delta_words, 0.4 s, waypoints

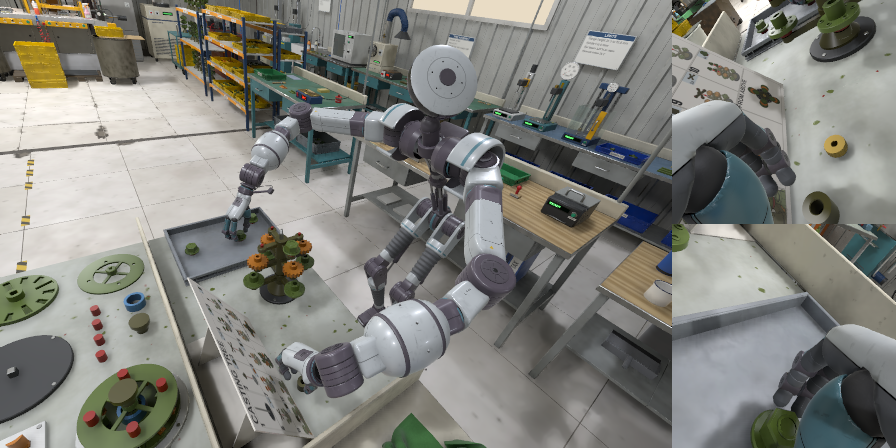R -313 841 1068, 0 100 -1, -48 -1 -88, 50, tips 21 23 154, 33 93 155, 9 93 155. L 2 815 436, -1 100 0, 77 1 -64, 42, tips 21 -27 153, 33 -89 154, 9 -89 154. Base. Camera 1643, 7 57 82, 99 -12 0

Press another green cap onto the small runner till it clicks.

R right 1 near 1 tipaway 0 close 1t500503500i500498500m500498500 L right 1 tipaway 0 close 1t500501500i500499500m500500500 B500500500
